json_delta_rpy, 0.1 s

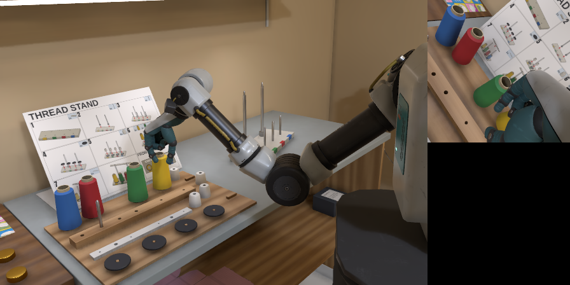R 603 -240 147, 0 -1 -100, 100 -9 0, 13, tips 15 27 124, 15 66 125, 6 44 75, -10 40 66, -21 39 60. Base. Camera 192 614 523, 28 -90 -34, -96 -28 -5

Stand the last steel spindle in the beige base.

{"arm": {"position": {"x": 13.3, "y": 23.8, "z": 0.0}, "rotation": {"roll": 0.2, "pitch": 0.1, "yaw": 4.5}, "grip": 0.14}}
